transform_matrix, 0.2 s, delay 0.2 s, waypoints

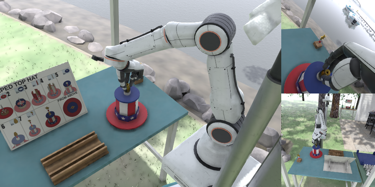R 581 45 1022, -1 0 -100, 39 -92 0, 18, tips 22 46 176, 34 85 178, 9 85 178, -14 57 93, -30 56 84. Base. Camera -168 661 1857, 53 -51 -68, -66 -75 4
matrix: 0.922 0.387 -0.012 0.581 0.387 -0.922 -0.003 0.045 -0.012 -0.001 -1.000 1.022; gripper: 0.018; thumb: 0.022 0.046 0.176; index: 0.034 0.085 0.178; middle: 0.009 0.085 0.178; ring: -0.014 0.057 0.093; little: -0.030 0.056 0.084
base: 0.000 0.000 0.000

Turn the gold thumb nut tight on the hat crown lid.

matrix: 0.443 0.897 -0.003 0.579 0.897 -0.443 0.001 0.043 0.000 -0.003 -1.000 1.023; gripper: 0.013; thumb: 0.022 0.051 0.176; index: 0.033 0.082 0.178; middle: 0.009 0.082 0.177; ring: -0.014 0.057 0.092; little: -0.030 0.056 0.083
base: 0.000 0.001 0.000
